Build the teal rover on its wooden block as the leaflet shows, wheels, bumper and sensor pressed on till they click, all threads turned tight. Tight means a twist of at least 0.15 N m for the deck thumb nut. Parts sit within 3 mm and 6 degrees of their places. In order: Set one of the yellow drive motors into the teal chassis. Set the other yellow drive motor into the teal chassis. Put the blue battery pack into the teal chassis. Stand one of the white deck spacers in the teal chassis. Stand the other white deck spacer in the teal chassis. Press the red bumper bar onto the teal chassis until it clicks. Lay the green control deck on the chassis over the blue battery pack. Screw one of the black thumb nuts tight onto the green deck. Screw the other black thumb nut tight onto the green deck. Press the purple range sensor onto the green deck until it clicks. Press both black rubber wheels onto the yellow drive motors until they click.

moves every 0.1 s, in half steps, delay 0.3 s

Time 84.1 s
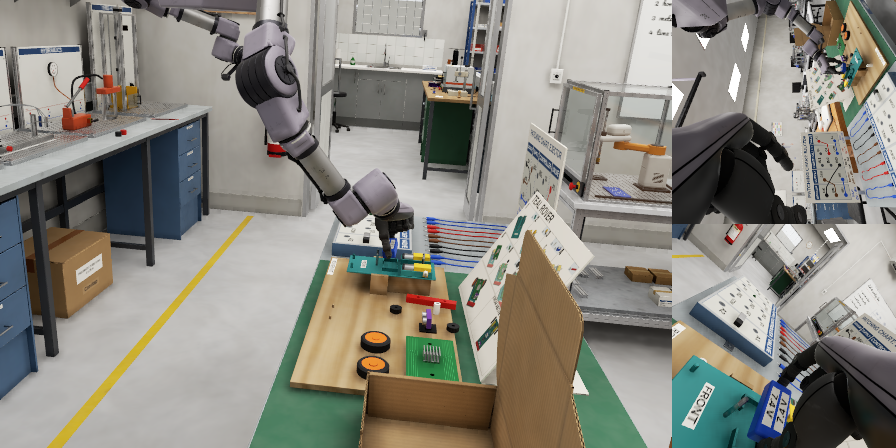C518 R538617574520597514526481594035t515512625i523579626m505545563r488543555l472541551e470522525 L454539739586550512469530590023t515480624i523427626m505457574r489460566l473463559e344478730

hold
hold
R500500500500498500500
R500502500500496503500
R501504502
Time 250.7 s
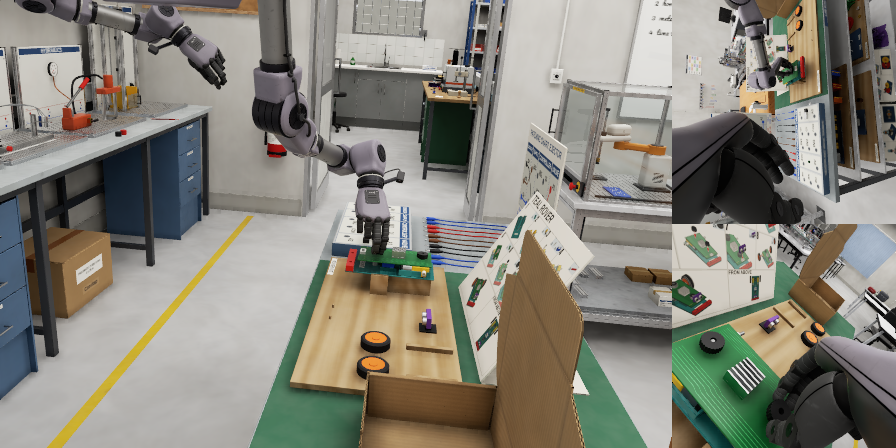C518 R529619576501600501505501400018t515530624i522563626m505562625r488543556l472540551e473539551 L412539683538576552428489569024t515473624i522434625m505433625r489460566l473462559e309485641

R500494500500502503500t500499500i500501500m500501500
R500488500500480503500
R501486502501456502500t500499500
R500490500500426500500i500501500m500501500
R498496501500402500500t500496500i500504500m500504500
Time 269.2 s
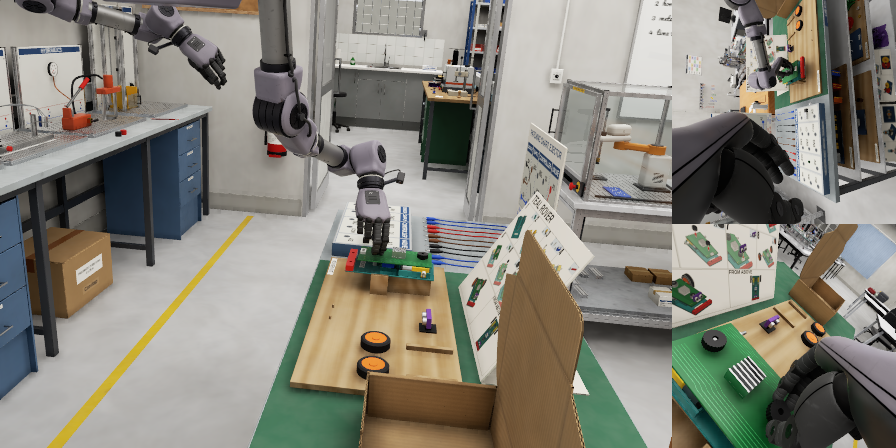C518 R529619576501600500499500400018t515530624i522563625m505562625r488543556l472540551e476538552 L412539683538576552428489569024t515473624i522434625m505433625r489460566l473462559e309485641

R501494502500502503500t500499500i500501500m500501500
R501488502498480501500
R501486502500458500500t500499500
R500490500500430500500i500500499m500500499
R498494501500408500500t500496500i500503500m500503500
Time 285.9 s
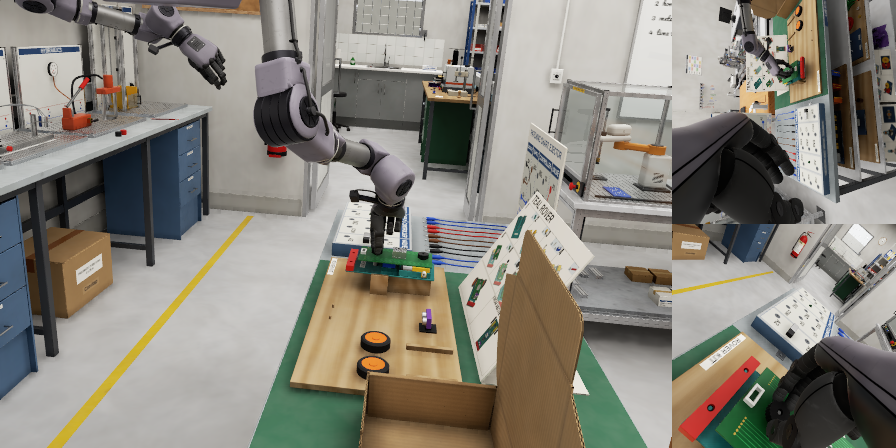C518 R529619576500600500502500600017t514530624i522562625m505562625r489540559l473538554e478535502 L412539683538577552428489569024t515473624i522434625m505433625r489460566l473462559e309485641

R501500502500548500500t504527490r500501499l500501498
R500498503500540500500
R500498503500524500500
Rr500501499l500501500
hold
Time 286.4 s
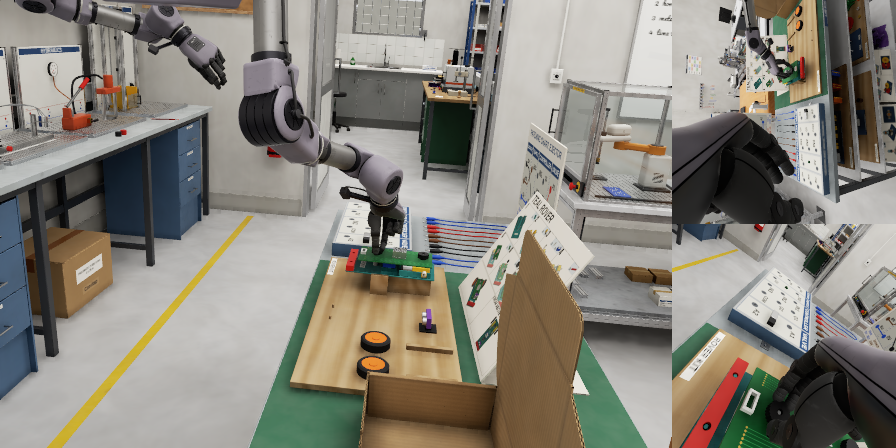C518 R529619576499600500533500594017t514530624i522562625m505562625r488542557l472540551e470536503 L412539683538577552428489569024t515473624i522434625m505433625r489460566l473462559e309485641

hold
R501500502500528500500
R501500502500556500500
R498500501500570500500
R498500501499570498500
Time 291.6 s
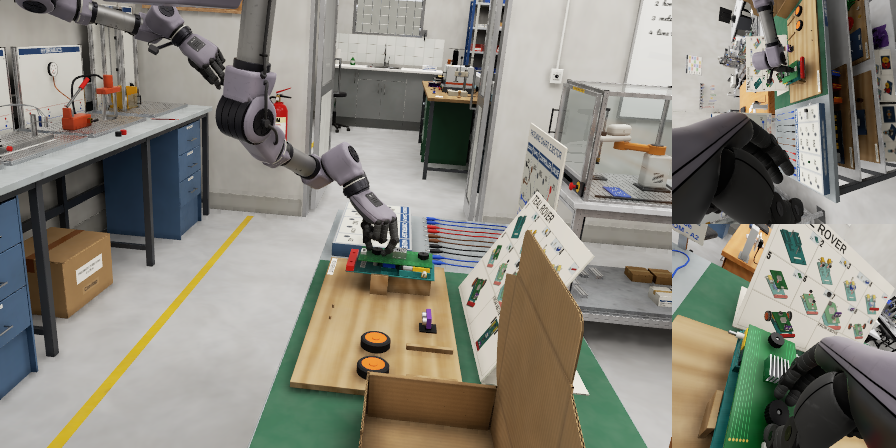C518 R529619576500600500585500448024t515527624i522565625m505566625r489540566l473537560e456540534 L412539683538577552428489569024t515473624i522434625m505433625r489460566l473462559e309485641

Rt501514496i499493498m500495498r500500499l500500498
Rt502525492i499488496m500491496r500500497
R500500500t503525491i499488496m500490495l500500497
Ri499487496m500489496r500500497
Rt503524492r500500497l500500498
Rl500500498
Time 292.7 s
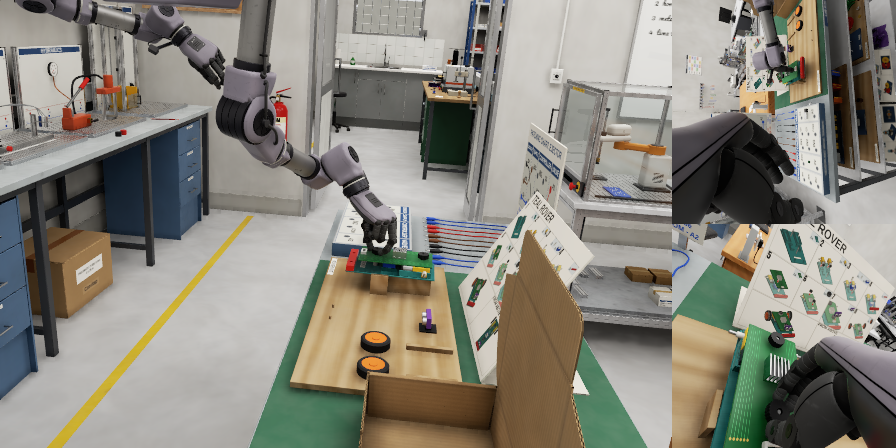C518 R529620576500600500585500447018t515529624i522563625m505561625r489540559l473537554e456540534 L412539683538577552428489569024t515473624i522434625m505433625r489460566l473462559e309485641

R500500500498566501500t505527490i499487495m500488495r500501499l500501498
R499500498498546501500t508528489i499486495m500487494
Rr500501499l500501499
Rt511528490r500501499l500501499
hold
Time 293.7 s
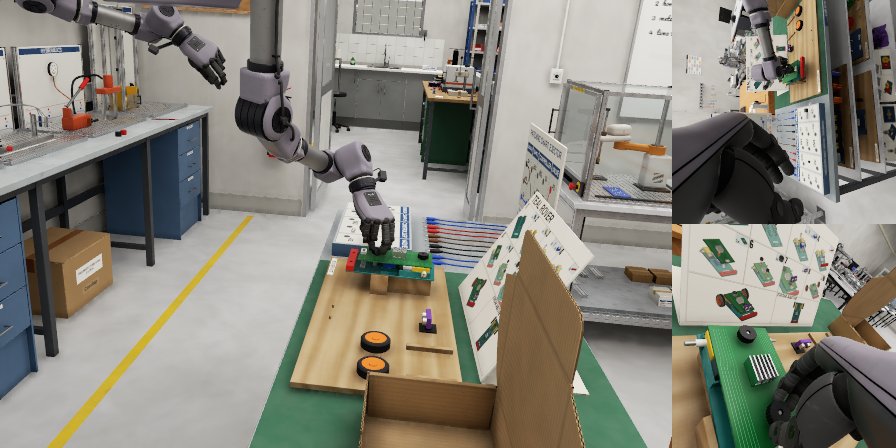C518 R529620576500600500553500415017t511530624i522562625m505561625r488543556l472540550e463540543 L412539683538576552428489569024t515473624i522434625m505433625r489460566l473462559e309485641

R500496500t498500500i500501500
R500494500t499500500m500501500
Rt500500499m500501500
Rt500498500i500501500m500502500
Rt501496500i500504500m500505500r500499502l500499502
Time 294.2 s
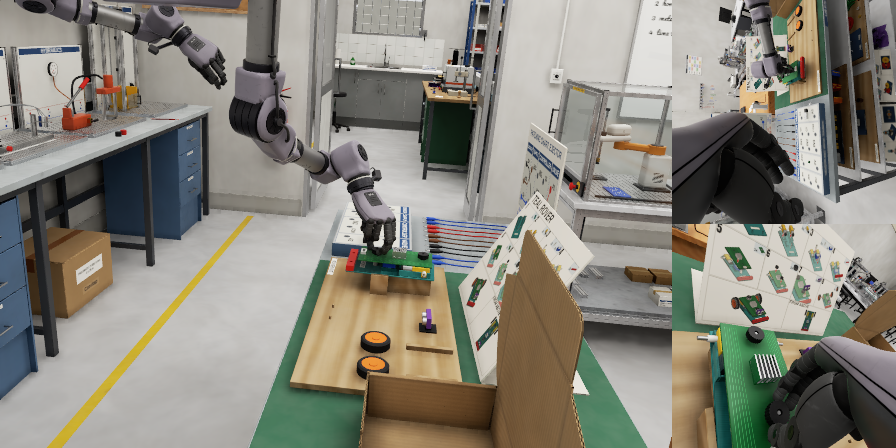C518 R529619576500600500562501422021t511527624i522564625m505563625r488543556l472540550e461540541 L412539683538577552428489569024t515473624i522434625m505433625r489460566l473462559e309485641

Rt503497500i500505500m500504500r500499505l500499504
Rt503499500i500503500r500499505l500499504
Rr500499505l500499505 Lt500503501i501496501m500502499
Rt501501500r500499505l500499504 Lt499513503i501485503m500513489
Rt501501500r500499504l500499504 Lt500527502i503472502m500521472
Rr500499503 Lt500532498i503469498m500518460
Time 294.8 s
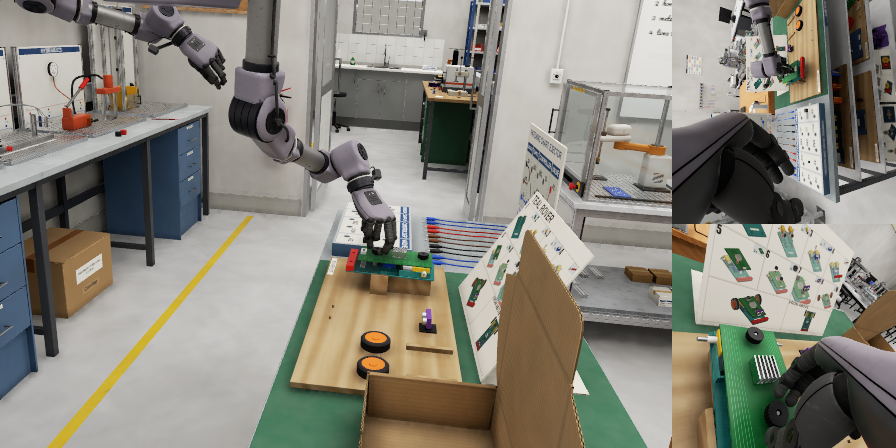C518 R529619576500600500562501422029t514524624i522569625m505568625r488542561l473539555e461540541 L412539683538577552428489569025t515473624i522433625m505433625r489460566l473462559e309485641

Lt501525496i502479496m500508468
Lm500502480
Lm500501491
Lm500500495
hold
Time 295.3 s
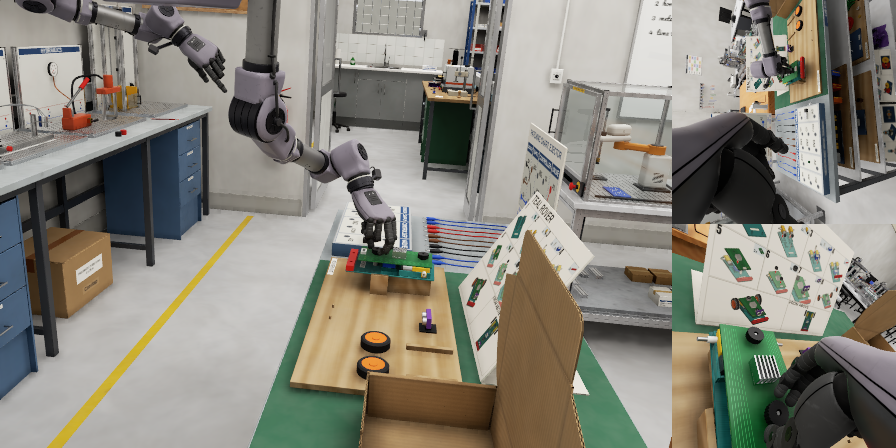C518 R529619576500600500562501422028t515525624i522569625m505568625r489540566l473538559e461540541 L412539683538577552428489569067t515509624i526398625m505456581r489460566l473462559e309485641

hold
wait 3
R500480500
R503460498499498498500
R516444491499490496500
R529438486500480490500
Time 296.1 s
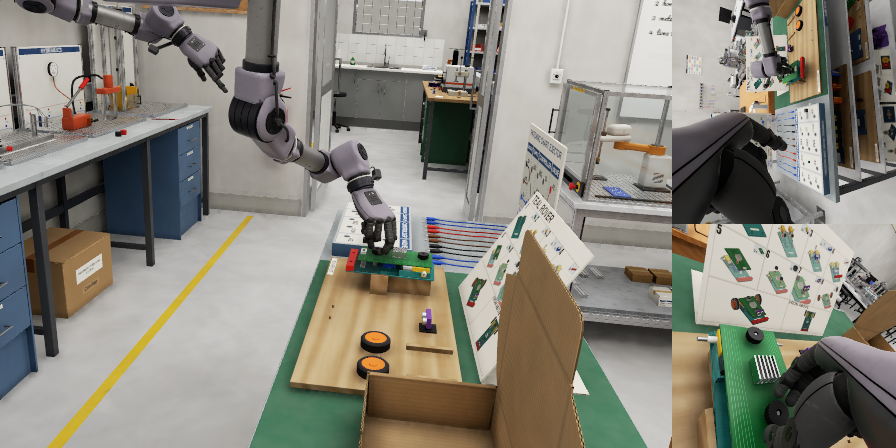C518 R529619576500600500562501422028t515525624i522569625m505568625r489540566l473538559e461540540 L412539683538577552428489569071t515512623i526397625m505456574r489460566l473462559e309485641

R540434483500472487500
R539438486499468486500
R536440488501466484500
R528444491501466484500
R524446495500466483500
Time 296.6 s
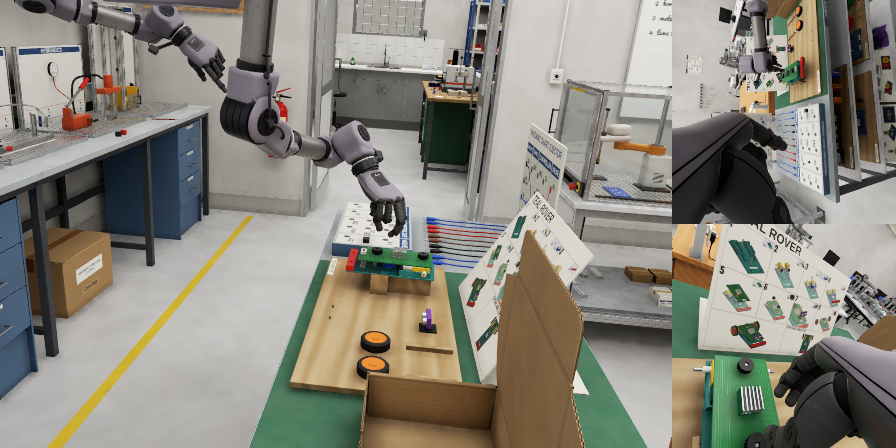C518 R536603573507600501574496432028t515525624i522569625m505568625r489540566l473538559e458540531 L412539683538577552428489569071t515512623i526397625m505456574r489460566l473462559e309485641

R522446499500466483500
R517446500501466484500
R517446500502466483500
R514450502502466483500
R512450503501466484500
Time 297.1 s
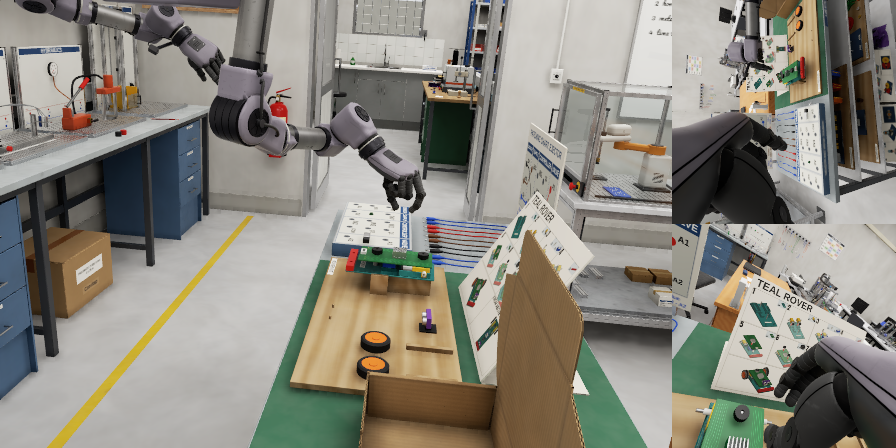C518 R543588572520598505589484458028t515525624i522569625m505568625r489540566l473538559e454539520 L412539683538577552428489569071t515512623i526397625m505456574r489460566l473462559e309485641

R509450506501466484500
R508450507501466484500
R506454508501466484500
R507454510501466484500
R503454510502466483500
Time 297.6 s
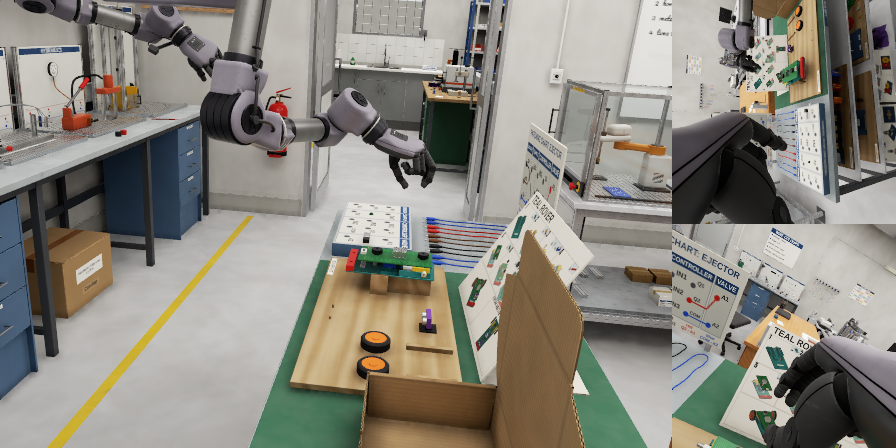C518 R547574573531594513595471487028t515525624i522569625m505568625r489540566l473538559e454536508 L412539683538577552428489569071t515512623i526397625m505456574r489460566l473462559e309485641

R501452512502466483500
R500454513501466484500
R498454514501466484500
R495456516501466484500
R493458518501466484500
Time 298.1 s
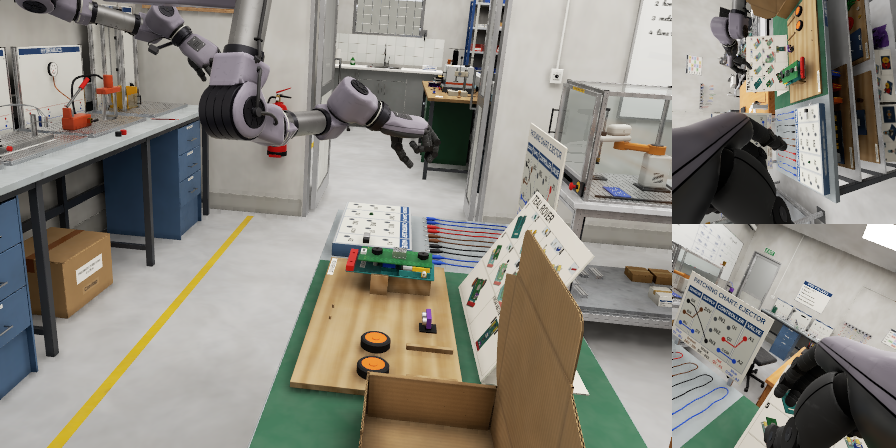C518 R548562576538589524589458515028t515525624i522569625m505568625r489540566l473538559e458532496 L412539683538577552428489569071t515512623i526397625m505456574r489460566l473462559e309485641

R493458520501466484500
R488458521502466486500
R484458525501464484500
R482462526501466484500
R476464531501466484500
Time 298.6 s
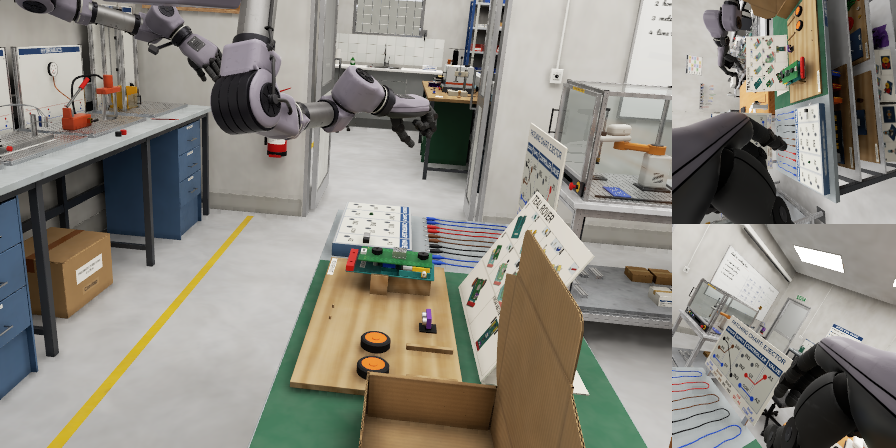C518 R546551582541583537574446541028t515525624i522569625m505568625r489540566l473538559e466526484 L412539683538577552428489569071t515512623i526397625m505456574r489460566l473462559e309485641

R472468533502468486500
R471474532502472489500
R478482527501480492500
R485488516
hold
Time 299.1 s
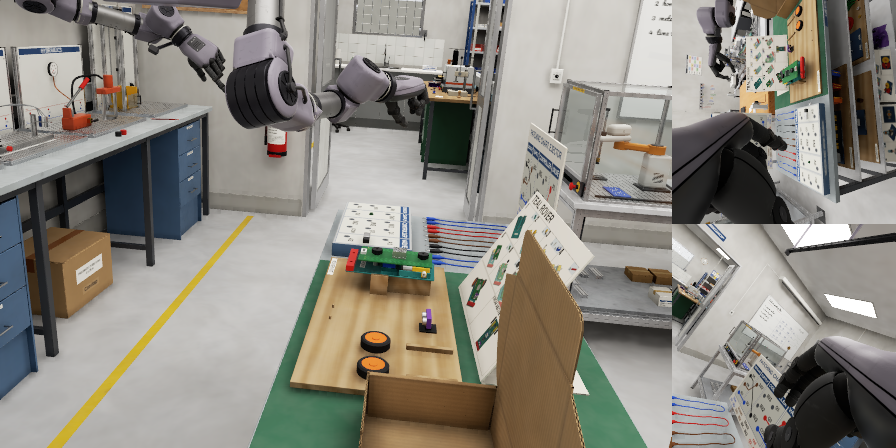C518 R540541590539578549550437559028t515525624i522569625m505568625r489540566l473538559e469525482 L412539683538577552428489569071t515512623i526397625m505456574r489460566l473462559e309485641

R500500500
hold
hold
hold
B499496504
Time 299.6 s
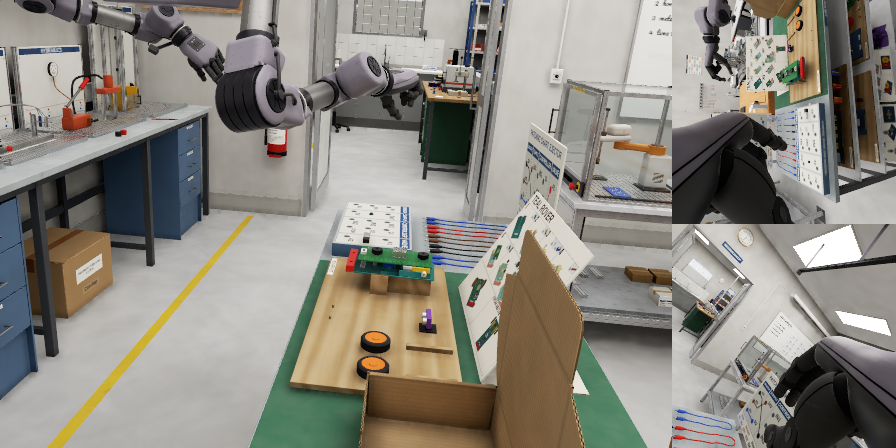C518 R538539592538576552545435562028t515525624i522569625m505568625r489540566l473538559e465527485 L412539683538577552428489569071t515512623i526397625m505456574r489460566l473462559e309485641

B497491511
B496484519
B494477526
B493470534
R500500497500498500500 B492464541
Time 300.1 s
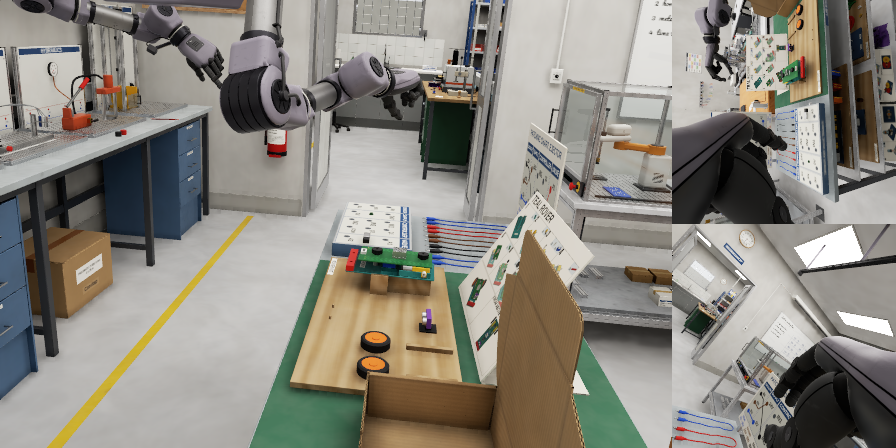C518 R539539593536576553543436563028t515525624i522569625m505568625r489540566l473538559e469527484 L411539681536577553426489567071t515512623i526397625m505456574r489460566l473462559e309485636

B491458548
B490453554
B489448560
B488443565
B487438570
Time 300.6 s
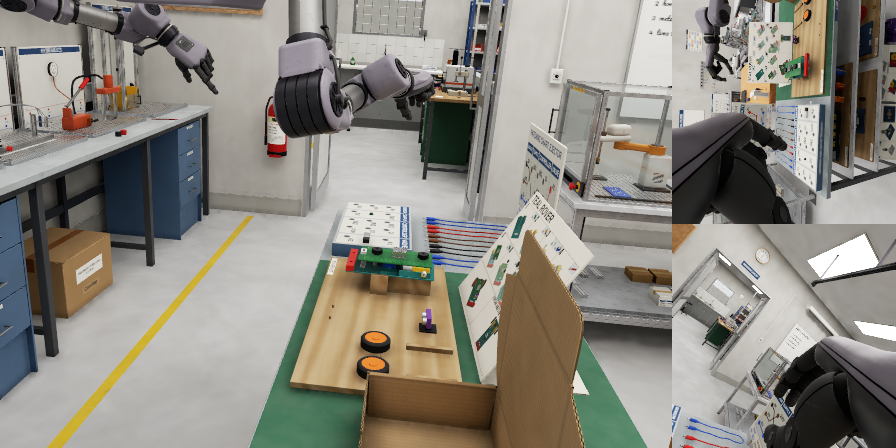C518 R546539597527576558532436569028t515525624i522569625m505568625r489540566l473538559e495526478 L405539664528577558417489554071t515512623i526397625m505456574r489460566l473462559e312485604

B487435574
B487432577
B487430580
B486427583
B486427584
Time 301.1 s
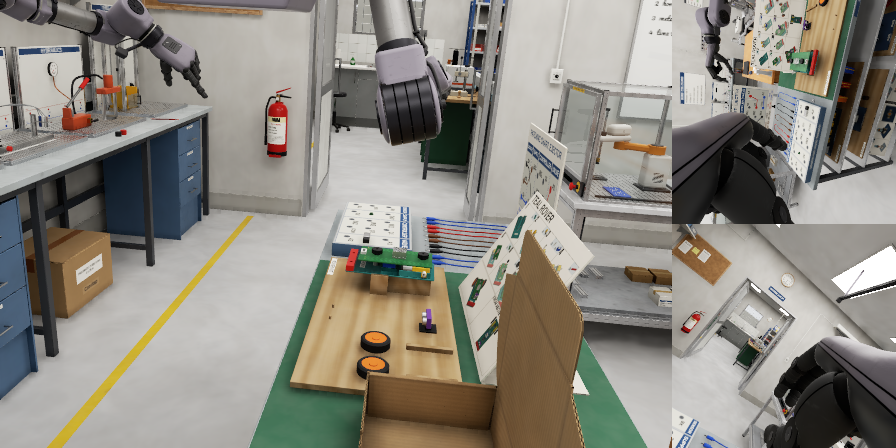C518 R555539606512576563514436575028t515525624i522569625m505568625r489540566l473538559e536526478 L403539635512577563406489532071t515512623i526397625m505456574r489460566l473462559e328485553

B486425586
B486425586
B486426584
R498498501500500500500 B487429581
B487431579
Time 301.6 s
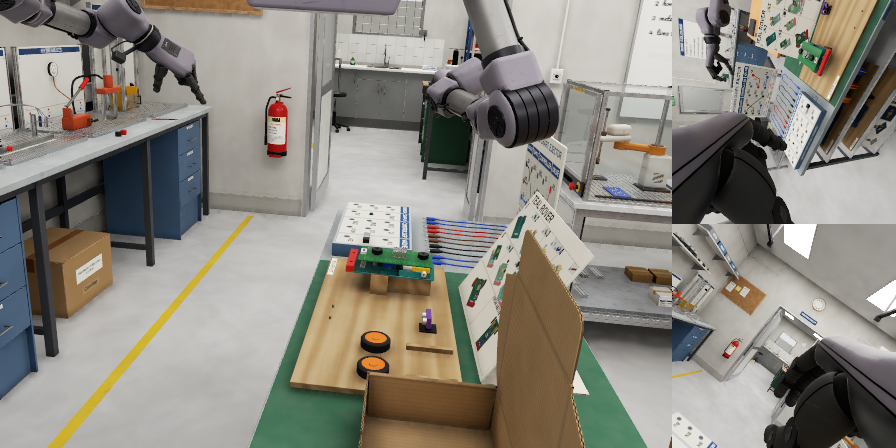C518 R562539618494576564492436576028t515525624i522569625m505568625r489540566l473538559e574526487 L408539604494577564401489504071t515512623i526397625m505456574r489460566l473462559e354485510

B487432578
B487434574
R500500500 B487438570
B488444564
B489450558
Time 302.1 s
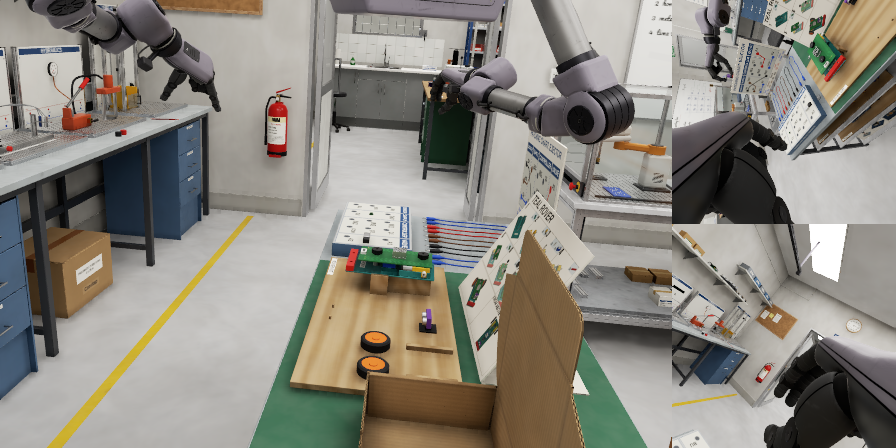C518 R566539634474577559469436570028t515525624i522569625m505568625r489540566l473538559e622527517 L424539571475577559404489473071t515512623i526397625m505456574r489460566l473462559e408485462

B491455552
B491459547
B492465541
B493472533
B495478526
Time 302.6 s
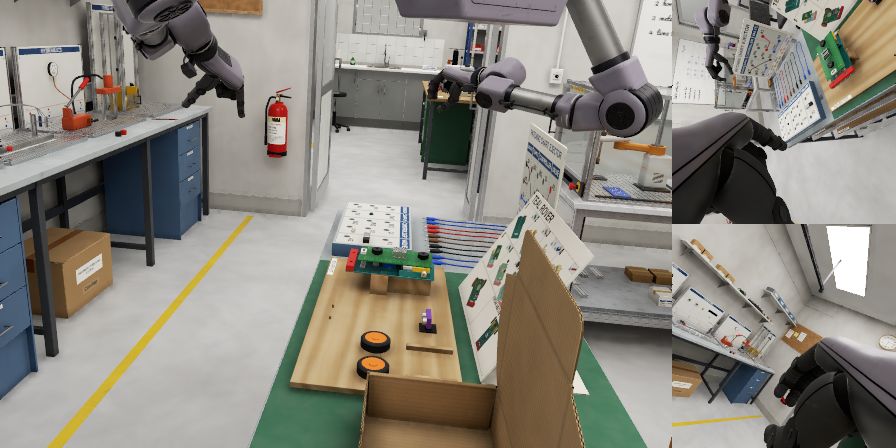C518 R566539643463576553456436563028t515525624i522569625m505568625r489540566l473538559e642526537 L439539555464576553411489455071t515512623i526397625m505456574r489460566l473462559e440485446

B496485517
B498491510
hold
hold
hold
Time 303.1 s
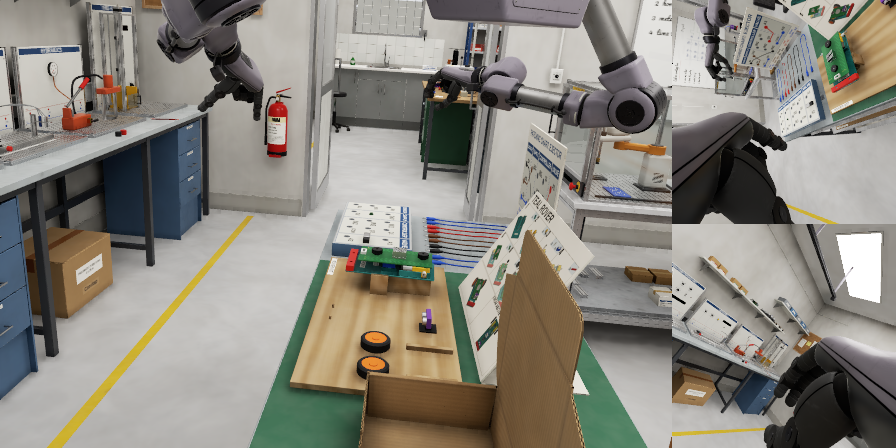C518 R565539648458576549450436558028t515525624i522569625m505568625r489540566l473538559e653526553 L447539548458576549416489446071t515512623i526397625m505456574r489460566l473462559e464485438

hold
hold
hold
L515512496498496494500t500493501i500502500
L532528493493490488500t500490501i500506500
L553544490490486480500t499488501i499508500
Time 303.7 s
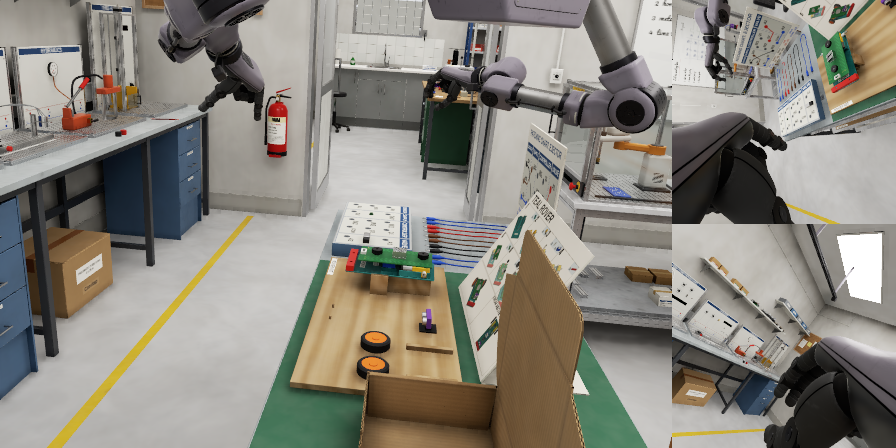C518 R565539648458576549450436558028t515525624i522569625m505568625r489540566l473538559e653526553 L447539548458577549416489446071t515512623i526397625m505456574r489460566l473462559e464485438

L565554486488482477500t499489500i499509499
L572560483487480472500t500490500i499508500
L572560483487480472500t500495500i499509500
L574560485486480471500t500495500i499505500
L572562483486480471500i500504500
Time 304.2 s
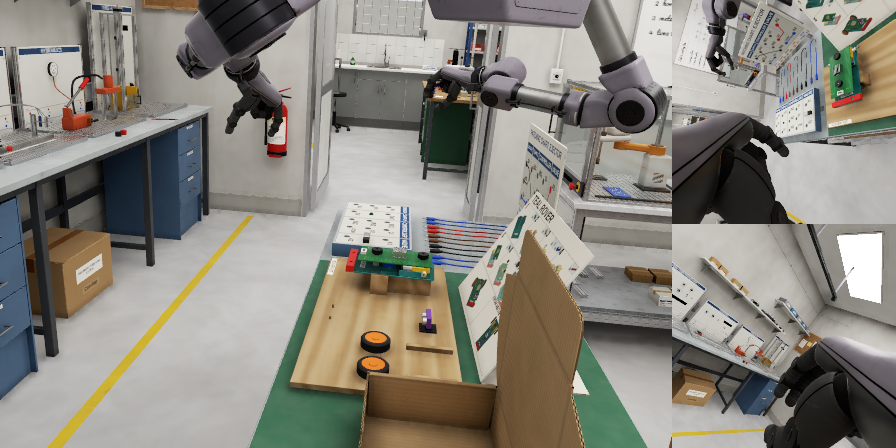C518 R565539648458576549450436558028t515525624i522569625m505568625r489540566l473538559e653526553 L459549545465585539422496438050t515497624i525408626m505456574r489460566l473462559e470494438

L571564484486480471500t500496500i500503500
L572564483486480471500t501487499i499512499m500500498r500500498l500500499
L571560484485480474500t500501500i500501500m500501500r500500501l500500501
L570560483485480474500t500503500m500500501r500500501l500500501
L570562483487480472500
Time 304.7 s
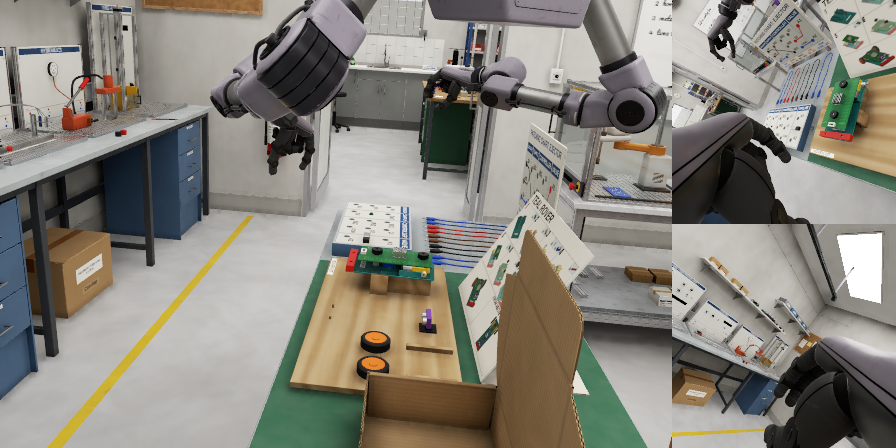C518 R565539648458576549450436558028t515525624i522569625m505568625r489540566l473538559e653526553 L481568540485597521437507423034t515487624i524420626m505456574r489460565l473462559e492513438

L571564481486480471500
L568562484487480472500
L570564483487480472500
L572564483487480472500
L570564483485480474500
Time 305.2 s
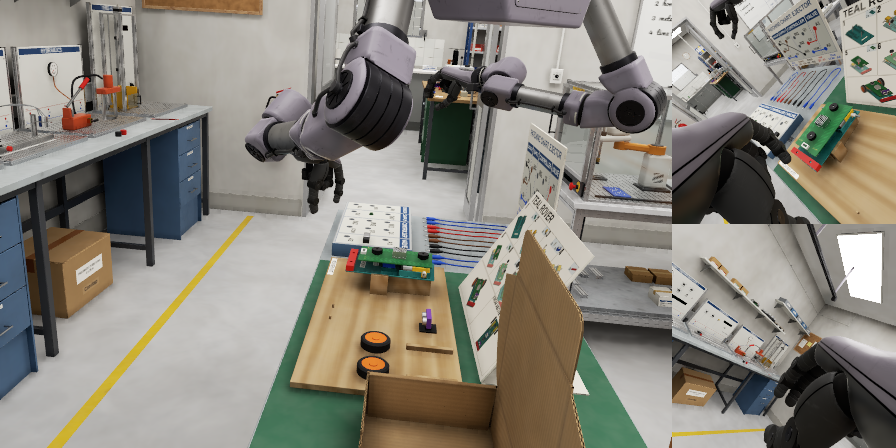C518 R565539648458576549450436558028t515525624i522569625m505568625r489540566l473538559e653526553 L498583535504600509452510413038t515490624i524417626m505456575r489460566l473462560e509521440

L570564483485480474500
L570564483487480472500
L570564483487480472500
L571564481486480471500
L571564481485480474500
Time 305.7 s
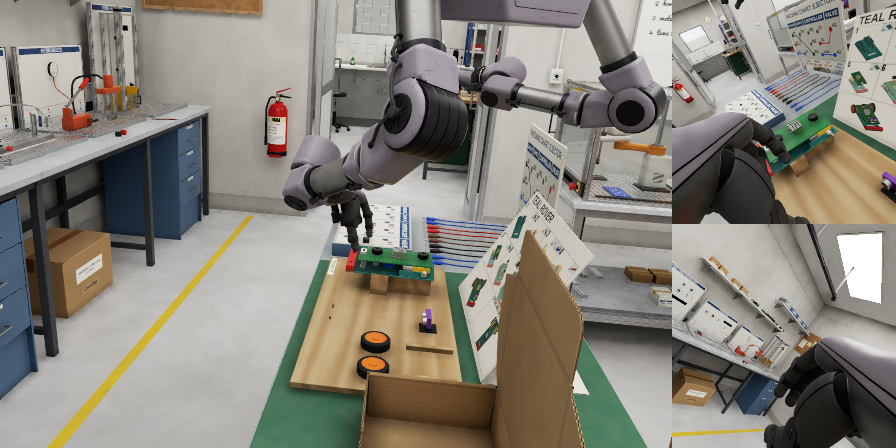C518 R565539648458576549450436558028t515525624i522569625m505568625r489540566l473538559e653526553 L519601530531595499474507404038t515490624i524417626m505456575r489460566l473462560e531526446

L567564482486480475500
L568566481487478472500
L567562482488480474500
L556552485489484478500
L542538489491488484500
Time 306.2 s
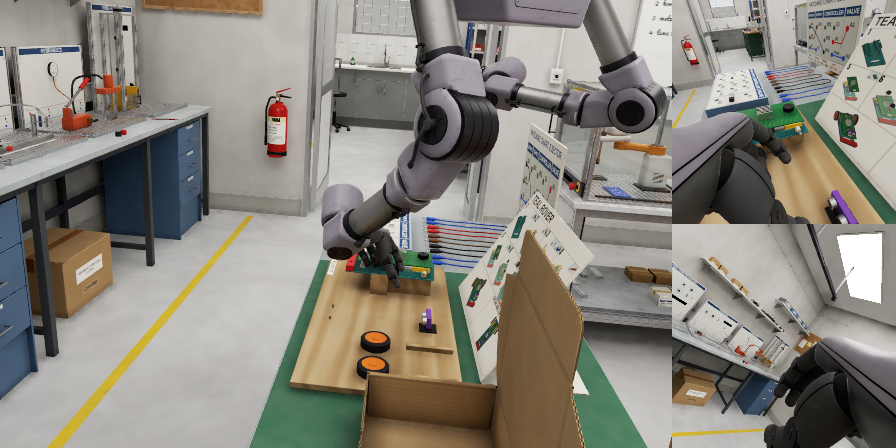C518 R565539648458576549450436558028t515525624i522569625m505568625r489540566l473538559e653526553 L539618525554584495493499400038t515490624i524417626m505456575r489460566l473462560e542528454

L522520493
L508506497
hold
hold
L502514499500502500500
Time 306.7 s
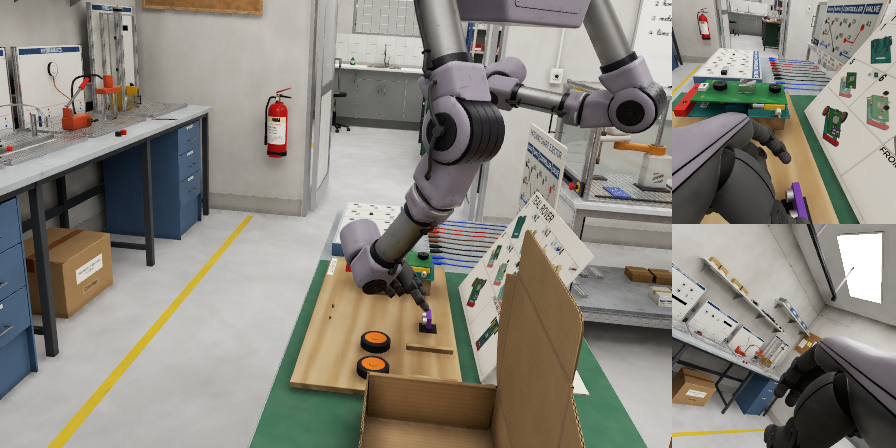C518 R565539648458576549450436558028t515525624i522569625m505568625r489540566l473538559e653526553 L548626522564577496502493400038t515490624i524417626m505456575r489460566l473462560e545530458

L506530498
L509536498500502500500
L510534500498502501500
L509528498
L507520500
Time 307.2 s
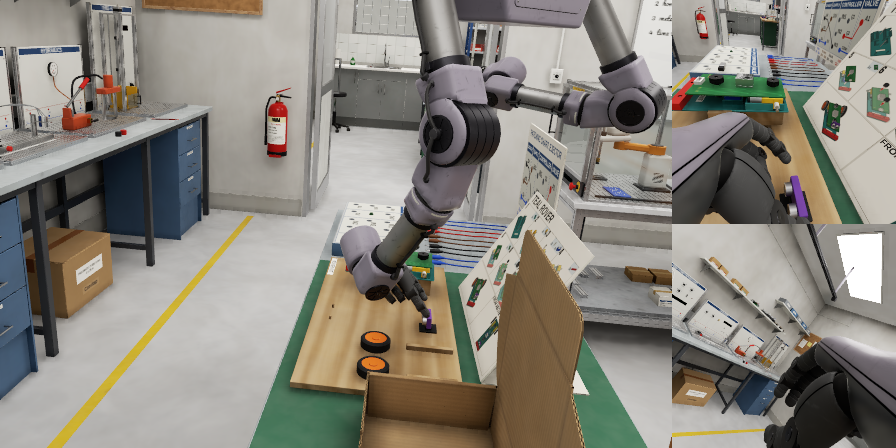C518 R565539648458576549450436558028t515525624i522569625m505568625r489540566l473538559e653526553 L549631522564576495500493400038t515490624i524417626m505456575r489460566l473462560e543532462

L503512498
L502504499500500500500
hold
Lt500498500i500502500
Lt500495500i500505500
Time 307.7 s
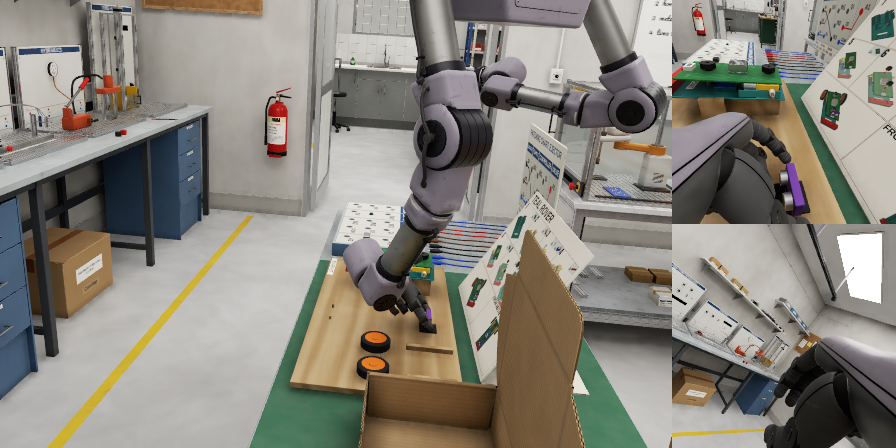C518 R565539648458576549450436558028t515525624i522569625m505568625r489540566l473538559e653526553 L551635522564577494500493400038t515490624i524417626m505456575r489460566l473462560e542533465

Lt500495500
Lt500496500i500505500
Lt500497500i500505500
Lt500497500i500505500
Lt500497500i500506500
Li500504499
